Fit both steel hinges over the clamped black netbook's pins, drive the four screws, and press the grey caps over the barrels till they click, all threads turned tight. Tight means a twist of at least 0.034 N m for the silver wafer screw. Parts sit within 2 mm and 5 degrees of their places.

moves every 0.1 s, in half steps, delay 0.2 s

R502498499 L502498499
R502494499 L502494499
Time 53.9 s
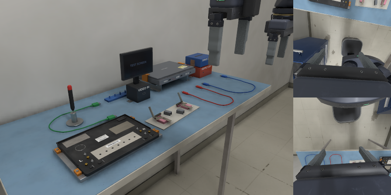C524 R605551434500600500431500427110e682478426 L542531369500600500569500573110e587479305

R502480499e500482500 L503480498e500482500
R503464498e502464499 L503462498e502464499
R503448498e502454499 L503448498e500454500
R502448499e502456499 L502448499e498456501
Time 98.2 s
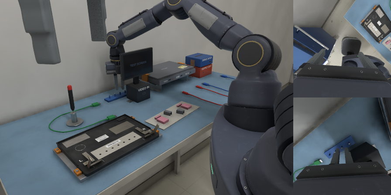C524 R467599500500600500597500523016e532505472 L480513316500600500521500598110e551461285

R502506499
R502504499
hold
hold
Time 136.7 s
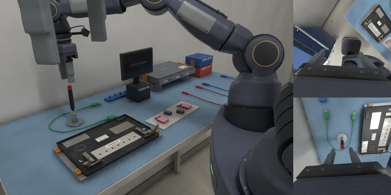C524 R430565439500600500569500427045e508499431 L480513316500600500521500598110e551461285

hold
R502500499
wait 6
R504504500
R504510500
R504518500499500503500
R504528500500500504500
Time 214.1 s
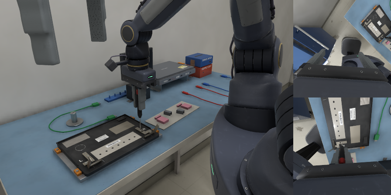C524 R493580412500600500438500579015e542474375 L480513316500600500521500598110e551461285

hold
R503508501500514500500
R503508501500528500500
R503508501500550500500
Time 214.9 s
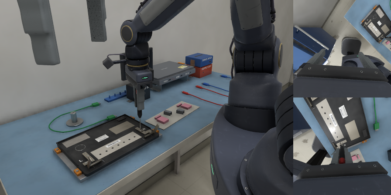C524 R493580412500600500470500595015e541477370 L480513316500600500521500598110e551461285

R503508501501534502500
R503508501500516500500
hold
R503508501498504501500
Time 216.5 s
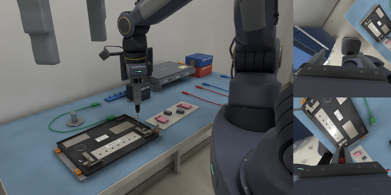C524 R491575410500600500473500596015e544477369 L480513316500600500521500598110e551461285

R480498481500380500500e496478546
R480498481500378500500e494482545
R482500480500378500500e493484548
R482500480500378500500e489488550
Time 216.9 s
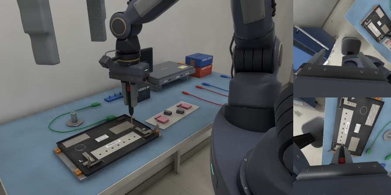C524 R486575406500600501409500541015e544471379 L480513316500600500521500598110e551461285

R480498481500380500500e487490546
R480498481500376500500e485494546
R480500481500380500500e484496544
R480500481500380500500e483500542
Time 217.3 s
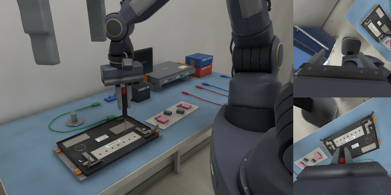C524 R481575401500600501411500454015e542468389 L480513316500600500521500598110e551461285

R480498481500380500500e482502540
R481498483500380500500e481504539
R480498481500376500500e477506536
R480498481500378500500e476508534
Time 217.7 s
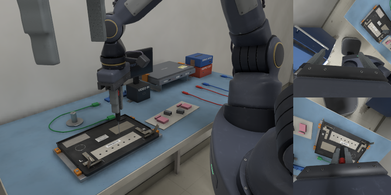C524 R477575397499600501478500402015e539467397 L480513316500600500521500598110e551461285

R480498481500378500500e477512532
R480500481500378500500
R480500481500376500500
R480498481500378500500
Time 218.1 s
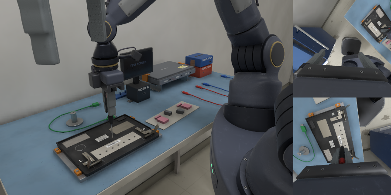C524 R472575393500600500562500421015e534469405 L480513316500600500521500598110e551461285

R478498482500380500500
R479500480500380500500
R479500480501376502500
R479498480501378502500e473522518
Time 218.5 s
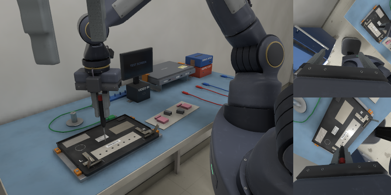C524 R467575389500600500600500498015e529472411 L480513316500600500521500598110e551461285

R480498481500380500500e474524515
R480498481500380500500e472526516
R479500480500378500500e470528517
R479500480500380500500e469528515
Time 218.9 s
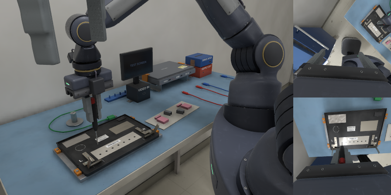C524 R462575385500600500564500577015e523477416 L480513316500600500521500598110e551461285

R484500484500396500500e475526512
R486498487498418501500
R493498492500444500500
R498498497500470500500
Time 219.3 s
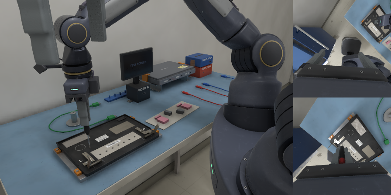C524 R458575380500600500486500599015e518483419 L480513316500600500521500598110e551461285

hold
hold
R501498502500500500500
hold
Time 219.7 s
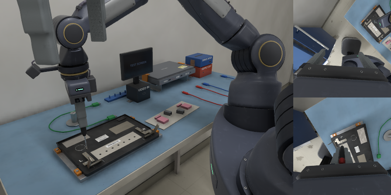C524 R457575379500600500460500591015e516485420 L480513316500600500521500598110e551461285

hold
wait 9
R504504502
R504510502
R504516502
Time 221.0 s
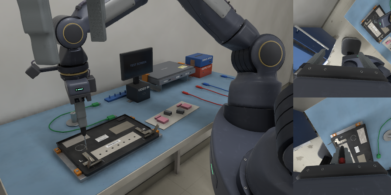C524 R456575379500600500460500591015e516485420 L480513316500600500521500598110e551461285

R501518502
R501516502
R501512502
R503508501500502500500
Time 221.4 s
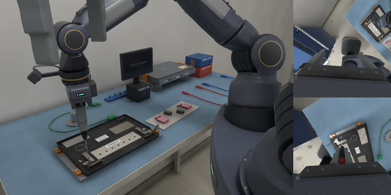C524 R456578379500600500460500591015e515486420 L480513316500600500521500598110e551461285

R503504501500510500500
R503502501500538500500
R503502501500570500500
R503502501500596500500
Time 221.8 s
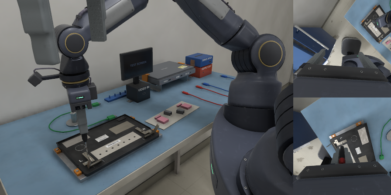C524 R456580379500600500465500594015e514486420 L480513316500600500521500598110e551461285

R503502501500612500500
R503502501500620500500
R503502501501622502500e511486459
R503502501501620502500
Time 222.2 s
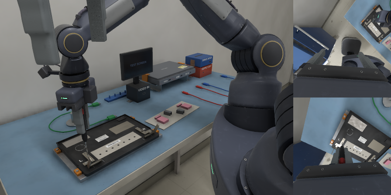C524 R456580380500600500534500594015e516484416 L480513316500600500521500598110e551461285

R503502501500620500500
R503502501500622500500
R502502499500622500500
R502502499500620500500e511496455
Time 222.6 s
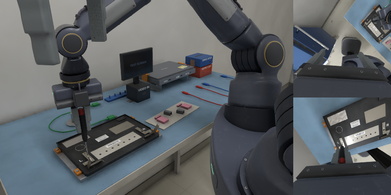C524 R456580380500600500594500535015e518482408 L480513316500600500521500598110e551461285

R502502499500622500500
R502502499501620502500
R503502501501620502500
R503502501499622503500
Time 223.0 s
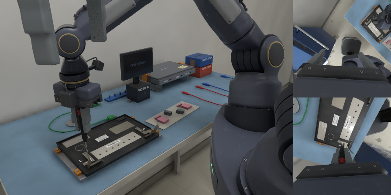C524 R456580380500600500587500451015e520481400 L480513316500600500521500598110e551461285

R503502501499620503500
R500502500501620502500e509508451
R500502500500622500500
R501502502500622500500
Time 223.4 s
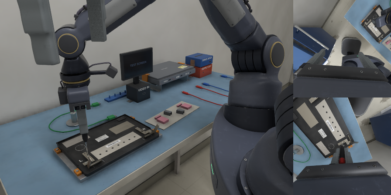C524 R457580380500600500519500402015e523480392 L480513316500600500521500598110e551461285

R501502502501620502500
R503502501501620502500
R503502501501620502500e511518450
R501502502501620502500
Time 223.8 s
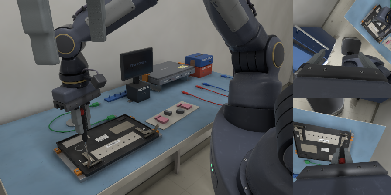C524 R457580379501600500438500422015e524482383 L480513316500600500521500598110e551461285

R501502502501620502500
R503502501501620502500
R503502501501624502500
R503502501501622502500
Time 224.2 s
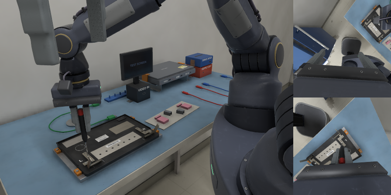C524 R456580379500600500400500496015e526486375 L480513316500600500521500598110e551461285

R501502502500622500500e503532457
R501502502500614500500
R503502501500606500500
R503502501501576502500
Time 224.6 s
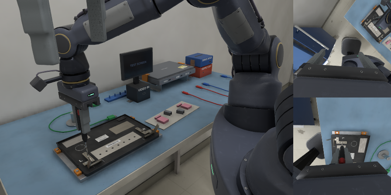C524 R456580380500600499432501574015e528490367 L480513316500600500521500598110e551461285

R503502501501544502500
R503502501502520499500
hold
hold
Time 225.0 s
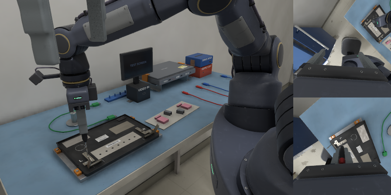C524 R456580379500600500474500597015e528494362 L480513316500600500521500598110e551461285

hold
R503498501
R503494501500496500500
R503494501500480500500
R503494501500460500500
R503496501500428500500
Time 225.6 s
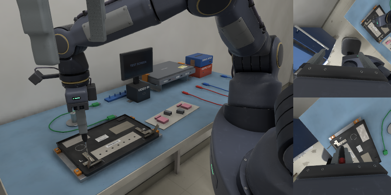C524 R456580380500600500474500597015e528494362 L480513316500600500521500598110e551461285

R503498501500398500500e498480524
R503498501500384500500
R502498503500380500500
R502498503498380501500
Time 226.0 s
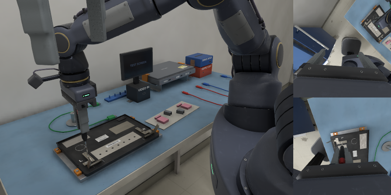C524 R456579379500600501432500573015e528491366 L480513316500600500521500598110e551461285

R503500501500382500500e492482534
R503498501500378500500
R503498501500380500500
R503498501500380500500
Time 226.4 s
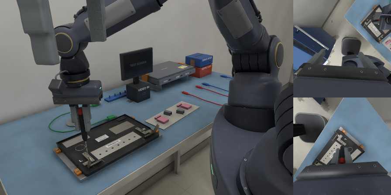C524 R457579379500600500400500495015e527486374 L480513316500600500521500598110e551461285

R501498502500380500500e490490535
R501498502502378499500
R503498501502380499500
R504498502500378500500
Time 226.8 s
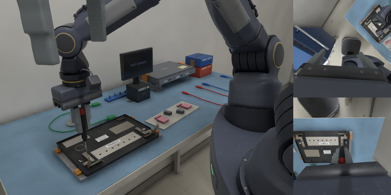C524 R456579379500600500440500420015e525482382 L480513316500600500521500598110e551461285

R504498502500382500500
R503498501500382500500
R503498501500382500500
R501498502500378500500e489502536
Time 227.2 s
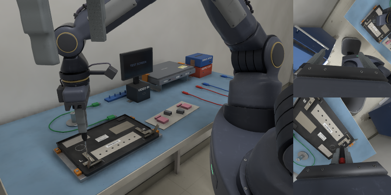C524 R457579380500600500524501403015e523480391 L480513316500600500521500598110e551461285

R501500502500380500500
R503498501500382500500
R504498502502380499500
R504498502502378499500
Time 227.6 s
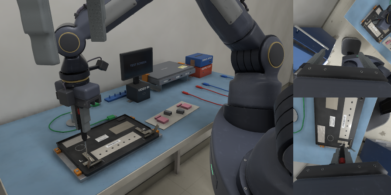C524 R456579379500600500589500455015e521480399 L480513316500600500521500598110e551461285

R503498501500380500500
R501498502500380500500e489508534
R503500501500382500500
R503500501500380500500
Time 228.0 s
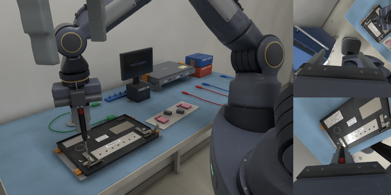C524 R457579379500600501592500540015e519481408 L480513316500600500521500598110e551461285

R503500501500380500500
R501498502500382500500
R503498501500386500500e490514527
R503500501500412500500
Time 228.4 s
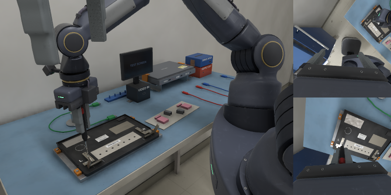C524 R456579379500600501529500596015e516484415 L480513316500600500521500598110e551461285

R503502501500444500500
R503504501500472500500
R503504501500498500500
R503504501500532500500
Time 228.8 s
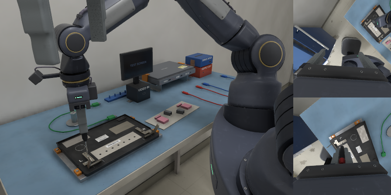C524 R456579379499600500466499594015e515486419 L480513316500600500521500598110e551461285

R503504501499562498500
R503504501498592501500
R502504499498612501500
R502504499500620500500
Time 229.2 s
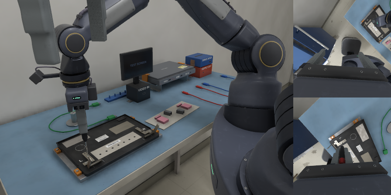C524 R456580380500600500483500599015e515486418 L480513316500600500521500598110e551461285

R502504499500624500500e508488458
R503502501500622500500
R503502501500620500500
R503502501500622500500
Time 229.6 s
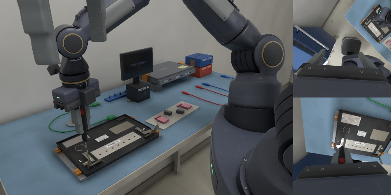C524 R456580379500600500561500579015e517483412 L480513316500600500521500598110e551461285

R503502501500622500500
R503502501501624502500e511494455
R503502501501624502500
R503502501501622502500
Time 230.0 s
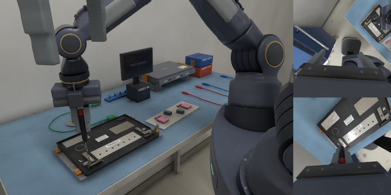C524 R456580380500600500600500505015e519481404 L480513316500600500521500598110e551461285

R503502501498622501500
R501502502498624501500e510504453
R500502500500622500500
R502502499501624502500
